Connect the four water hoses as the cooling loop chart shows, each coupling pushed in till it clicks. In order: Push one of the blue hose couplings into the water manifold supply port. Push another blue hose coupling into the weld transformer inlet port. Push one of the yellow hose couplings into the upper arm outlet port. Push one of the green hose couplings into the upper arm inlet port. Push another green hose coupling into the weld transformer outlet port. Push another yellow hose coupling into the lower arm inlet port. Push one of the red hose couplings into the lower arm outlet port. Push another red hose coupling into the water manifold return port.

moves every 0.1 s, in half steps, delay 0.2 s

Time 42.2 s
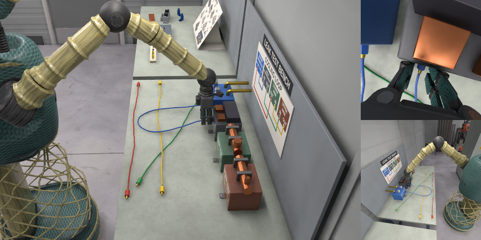C538 R536757587505600501505500400033e442624567

R483460489500504500500
R469442477500512500506
R459454453500522500500
R458478433500532500507
R461496421500536502500
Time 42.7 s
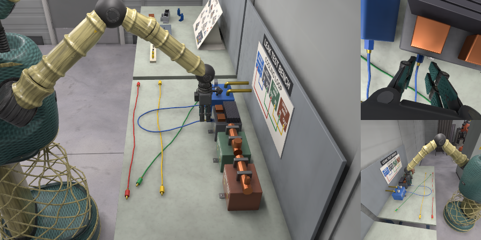C538 R531748583506600500499500400040e435615565

R462500419500536502504
R459500421498536500500
R460498419498538500504
R460500419500538502500
R460502419500538502504
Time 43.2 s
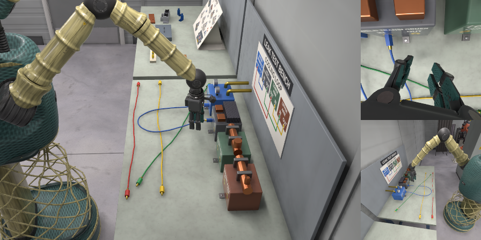C538 R521747562506600499466501406051e429607560

R460500419498538502500
R459500421498536502503
R461502421500536500500
R460504417500538500504
R458504417498538502500
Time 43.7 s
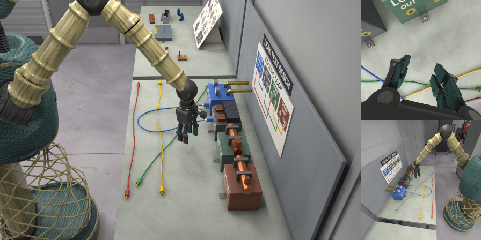C538 R510747540504600497435500424059e426603555

R460504419498536502500
R460506419498536500500
R458510415500538500505
R457512412500538502500
R457514412498536502500
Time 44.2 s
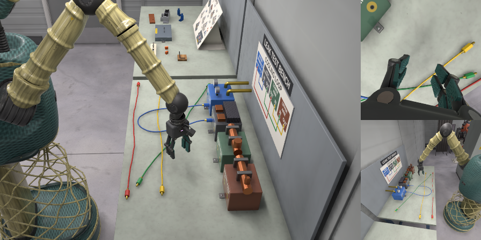C538 R500749517503600496413501451067e426601548

R457518413498536500500
R456520414498536500500
R461520423500532502500
R471518441500524502500
R484510469498512500500
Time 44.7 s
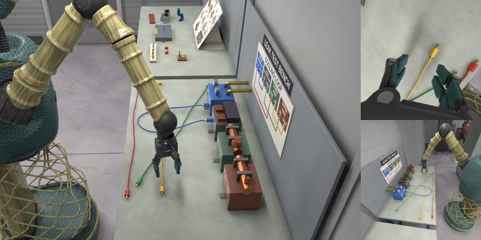C538 R489753492501600495401500484069e429602538

R493502491
hold
hold
hold
R499516506500504500461
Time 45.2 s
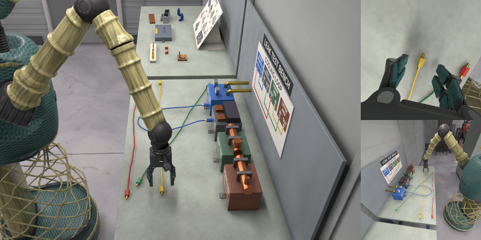C538 R486755486501600495400500492069e430603535

R498530512500506500500
R500536512500506500500
R501534508500504500500
R497530504
R498524502500502500500
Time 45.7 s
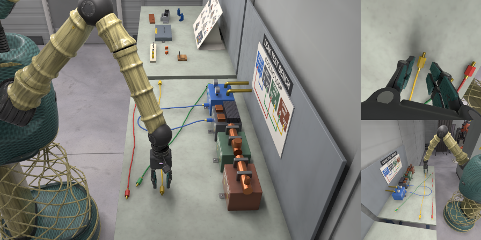C538 R486762488500600495400500495030e434607535

R498512502
R500504502
hold
R500498500500500500470
hold
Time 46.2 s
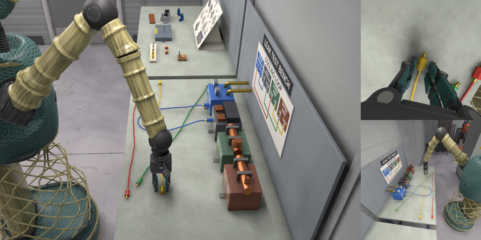C538 R486766489500600495400500497030e436608534

hold
hold
hold
hold
R506474499500490500500
R514448498500480500500
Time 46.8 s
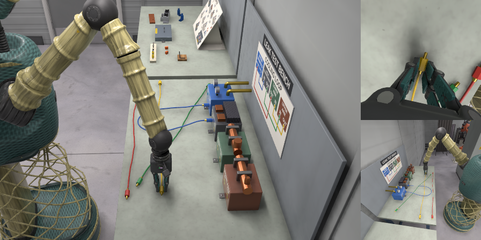C538 R486766488500600495400500497018e436608534

R521440493500470500500
R528448488500464500500
R535464483500462500500e487488478
R537478481500462500500e496496473
R539486484500462500500
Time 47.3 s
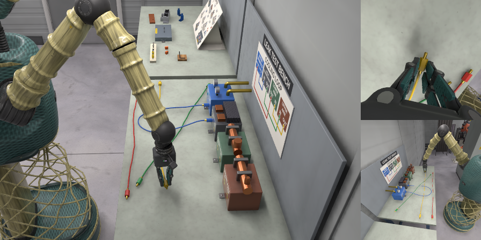C538 R491754487501600495404500472018e430602532

R537490483500462498500
R538496479500462498500
R538496479500462500500
R539496482500462500500
R537496481500462498500
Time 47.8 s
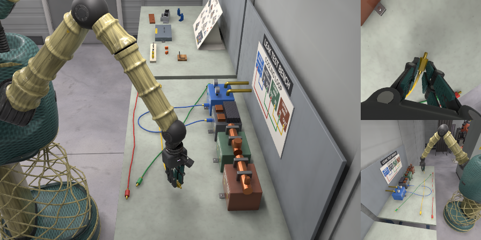C538 R502751481503600496420500440018e432604521

R535496481500462498500
R537494481500462498500
R539494482500462500500
R537496481500462500500
R537498481500462498500
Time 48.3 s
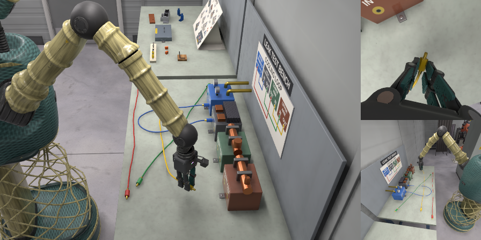C538 R513750476504600498447500415018e433607508

R538496479500460498500
R539498482500460500500
R543506484498462500500
R549518483498464498500
R553528486500464498500
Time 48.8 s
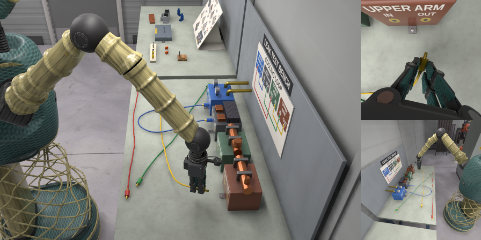C538 R523749471505600499481500402018e436613496

R546534489500474498500
R533532495500486498500
R516516502500494498500
hold
R498496502
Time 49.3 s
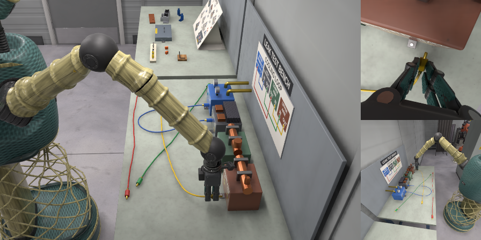C538 R535757469505600501505500400018e442623489

hold
hold
hold
hold
hold
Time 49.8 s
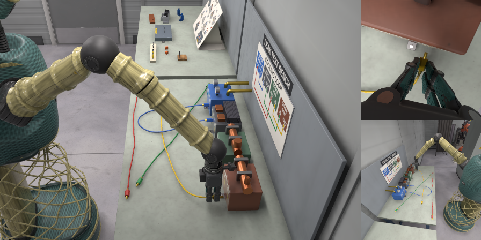C538 R535757469506600501505500400018e442623489

hold
R502498502
R506496503
R509496505500498502500
R509498505
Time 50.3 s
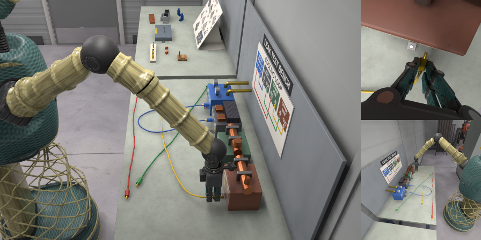C538 R536757469506600501505500400018e443623489

R512498504
R512498502
R510498502
R510498500
R512498500
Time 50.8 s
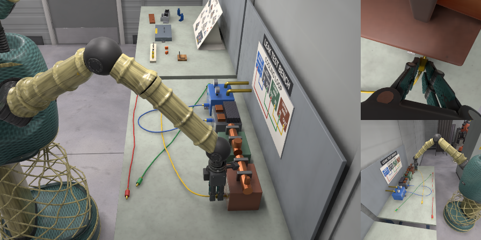C538 R539757470504600501505500400018e445625490

R518498501499500496500
R522498499
R502502500500500500500
R502500500501500496500
hold
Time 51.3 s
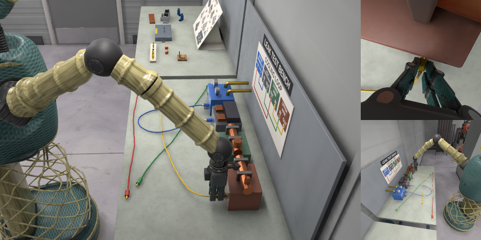C538 R539757470502600501506501400018e445626490

hold
hold
R504496501498500498500
hold
R504496501499500496500
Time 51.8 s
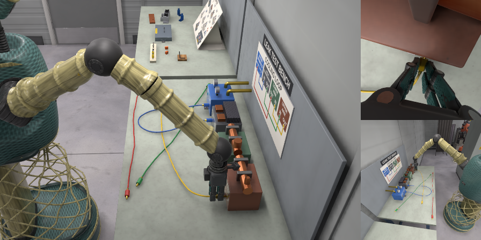C538 R539757470503600501506501400018e445626490

R506496501
hold
R504496501
R504496501
R506494501
R504492501
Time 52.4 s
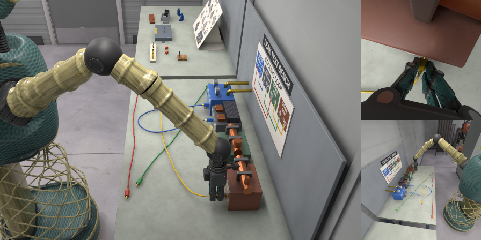C538 R539757470504600500506500400018e445625490

R504494499
hold
R506496499
R506500499
R504502499
R504504501
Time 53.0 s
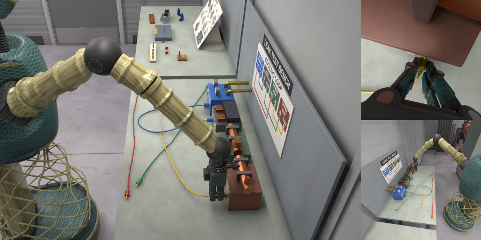C538 R539757470504600500506500400018e445626490

hold
R506502503
R505500505
R503500507
R503498507
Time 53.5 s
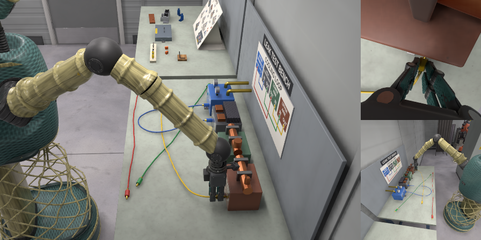C538 R539758470505600500505500400018e445626491

R503494505
hold
R504492503500500498500
R504490501
R504490499
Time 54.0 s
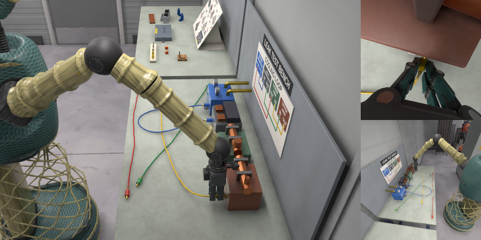C538 R539757470504600500505500400018e445625491

R505494497
R505494495
R505496495
R505500495
R502500500
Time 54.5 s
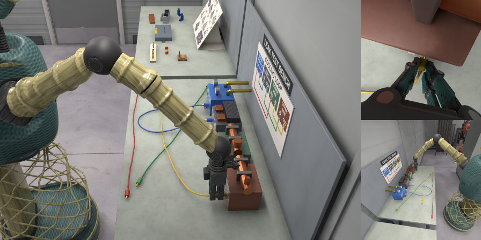C538 R539756470505600500506500400018e444625490

R502498502500500500500
hold
R504498503502498498500
R506498503
R506498503501498496500
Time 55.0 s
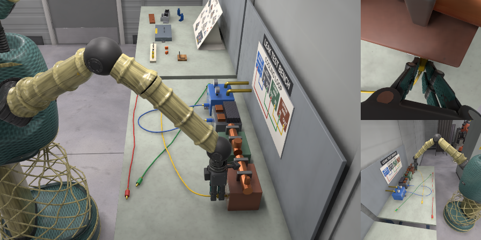C538 R539756470505600501506500400018e444625489

R506498501
R508496501
R510496501500500498500
hold
R508498503
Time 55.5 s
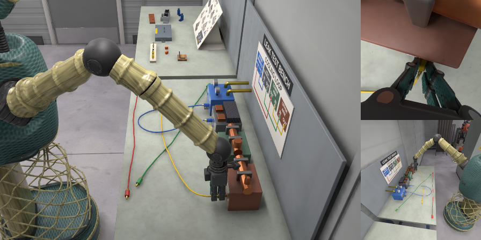C538 R540756469506600501506501400017e444626489

R510498502
R510498501
R510498501
R512498502
R512498502500498498500
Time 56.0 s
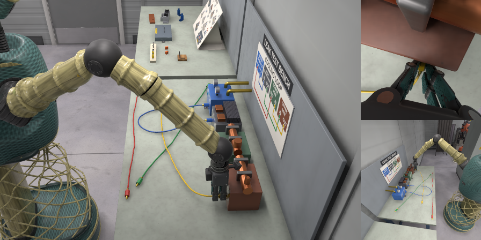C538 R541756469506600502506501400017e445626489

R514498502
hold
R514498502500500498500
hold
R514498502500498498500
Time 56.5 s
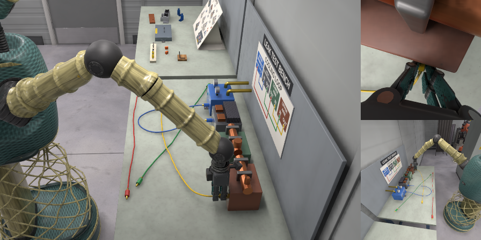C538 R541756469505600502507501400017e445627489

R510498503500498500500
hold
R512500504
hold
R502500500500500500500
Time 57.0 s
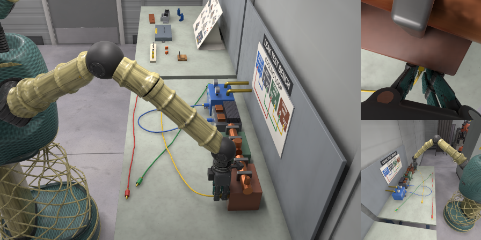C538 R542756470504600502507502400018e446628489

hold
hold
R502500502
hold
hold
R498500502
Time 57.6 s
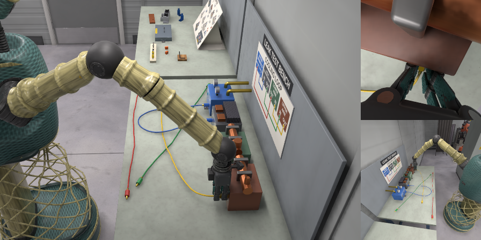C538 R542756470504600502507502400018e446628489

R496500501
hold
hold
R496500501500500502516
R498500502
hold
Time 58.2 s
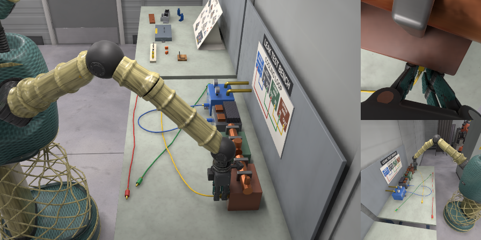C538 R542756470504600502507501400021e446627489

R500496502
R500490502
R496480501
R477462505500506500500
R458446510500516500505
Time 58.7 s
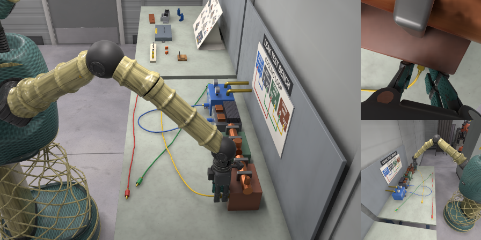C538 R542754469503600502507501400034e445627490

R449454515500526500500
R449476519500534500507
R453494519500536500500
R453500517500536500503
R453498519498536502500
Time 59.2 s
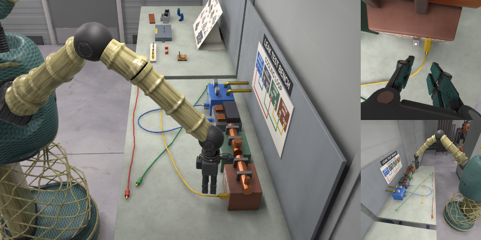C538 R529746473505600501482502402042e437614496

R453496519498536502503
R452498521500536500500
R453500519500538500503
R453500517500536502500
R453498519500536502503
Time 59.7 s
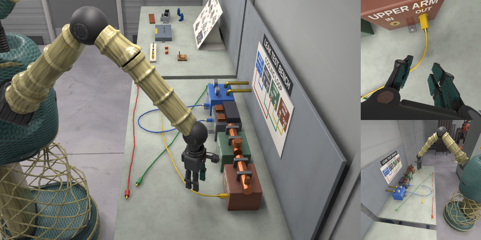C538 R516746477505600499449502414051e432606508

R455498519500536500500
R453500519500536500503
R453502519500536502500
R453500519500536502503
R453500519498536502500
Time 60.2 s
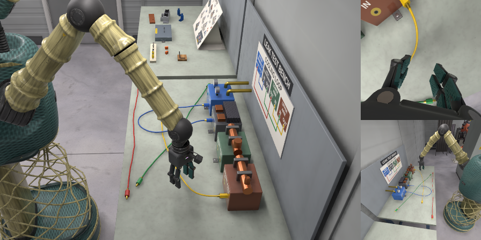C538 R503747482504600497423501436057e429601519

R451502519500536502503
R452504521500536500500
R453504519500536500500
R451504519500536502500
R450506521500536502504
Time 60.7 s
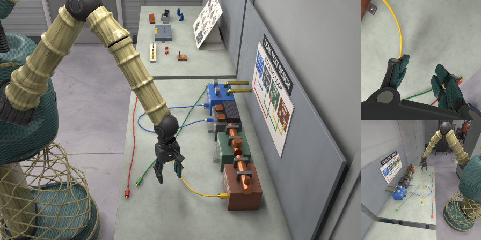C538 R490748487503600496406501466064e425598531

R450508521500536502500
R450510521500536500500
R448510520500536500500
R446512520500536502500
R446514520500536502500
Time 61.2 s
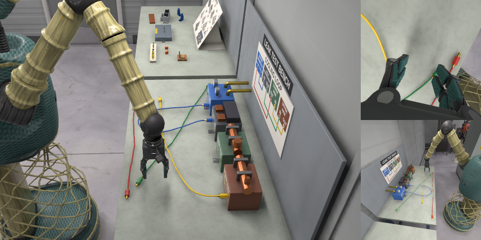C538 R477750492501600495400501500068e422597541

R448518520500536502503
R455516517500530502500
R465514515500522500500
R480508509500512500500
hold
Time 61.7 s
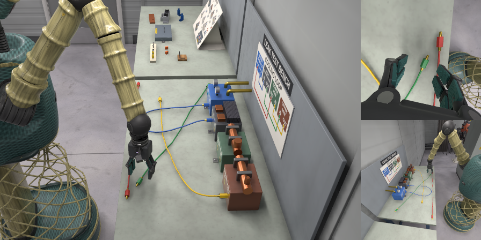C538 R464755497499600495404500529071e421597548

hold
hold
hold
R499516506500504500460
R500532510500506500500
R502538510500506500500
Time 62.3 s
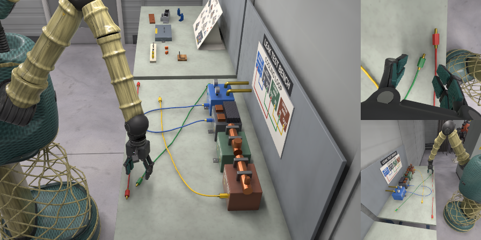C538 R463755497499600495405500531071e422598548

R503538509500506500500
R499532506
R500526502
R500516502
hold
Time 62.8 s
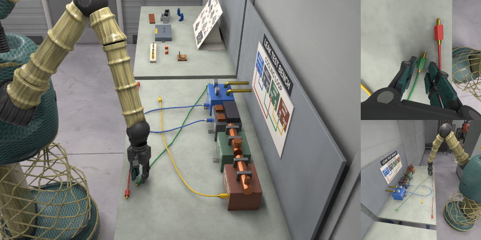C538 R464765499498600495407500536031e429603545

hold
R498498500500500500469
hold
R500500500
hold
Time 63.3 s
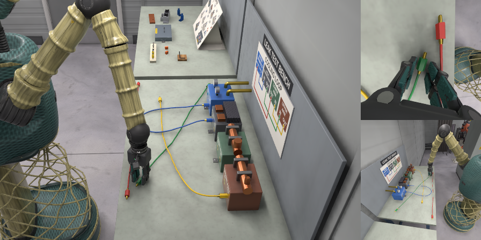C538 R464766499498600495407500536026e429603545

hold
hold
R506476501500494500500
R514450502500484500500
R524438502500474500500
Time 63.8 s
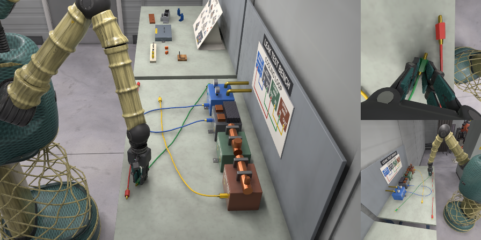C538 R464766499498600495406500535017e428602546

R534440501500468500500
R543460496500464500500
R546480493500462500500
R544492492500462500500
R544496492500464500500
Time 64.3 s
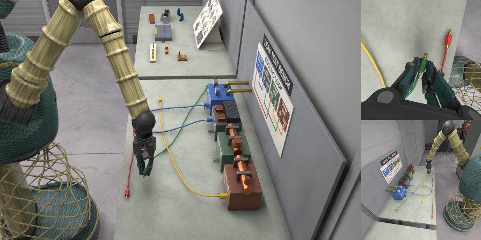C538 R472752499499600495400500508017e422597547

R543498494500464498500
R545498495500462498500
R546498493500462498500
R544498492500462500500
R544498492500462500500
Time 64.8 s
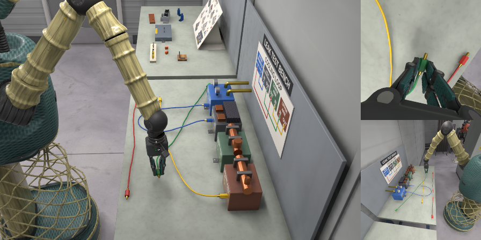C538 R485752497501600495404500472017e425598538

R545496495500462500500
R546496493500462498500
R544498492500462498500
R544498492500462500500
R544498492500464500500
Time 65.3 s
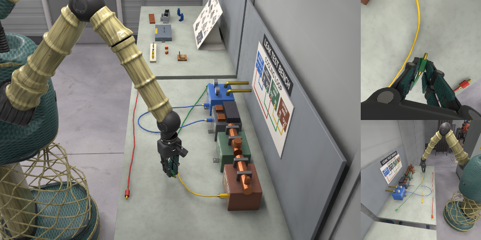C538 R497751495503600496420500440017e428600529

R545498495500464498500
R543498494500462498500
R544496492500462500500
R544496492500462500500
R545498495500462498500
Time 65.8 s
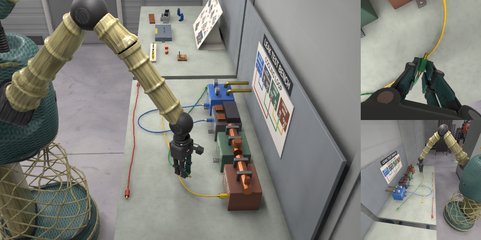C538 R509751494504600497446500416017e432604519

R544498492500462498500
R546502491500462500500
R548506489500462500500
R553518486500464498500
R553526482500466498500
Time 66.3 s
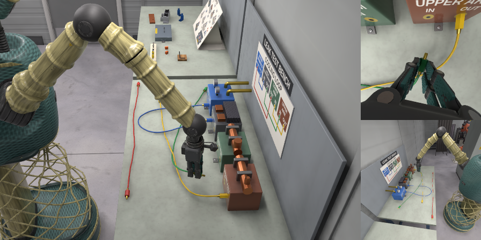C538 R522751492504600499479500402017e436610508

R543526480500472500500
R533522485500480498500
R517512493500490498500
hold
hold
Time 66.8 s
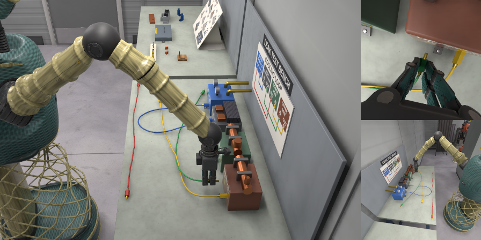C538 R534757487505600501505500400017e443619499

hold
hold
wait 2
R500498502500498500500
R504498503
R508498501
